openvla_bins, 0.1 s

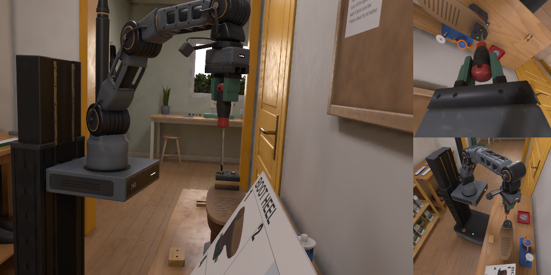R 42 -95 763, -5 99 14, -60 -14 79, 31. Base. Camera 390, 5 -99 -14

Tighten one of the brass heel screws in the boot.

128 128 127 130 89 122 58 128 128 128
